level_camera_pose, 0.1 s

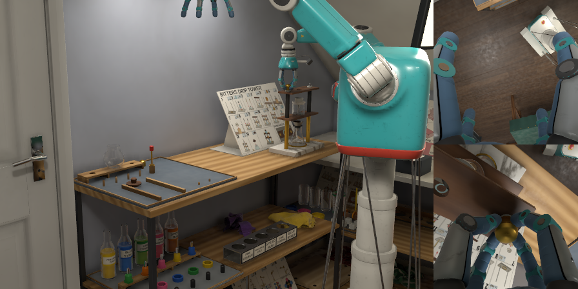R 303 338 2416, 2 100 1, -81 2 -58, 20, tips 0 -16 123, 17 0 123, 0 17 123, -16 0 122. L -27 26 1706, 0 100 0, 31 0 95, 126, tips 0 73 123, 73 0 123, 0 -73 123, -73 0 123. Base. Camera 1493, 0 24 97, 100 0 0
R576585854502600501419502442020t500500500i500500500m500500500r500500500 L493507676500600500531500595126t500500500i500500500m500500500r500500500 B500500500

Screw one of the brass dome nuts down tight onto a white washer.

R576584854501600500401501483007t500499500i501500500m500501500r499500500
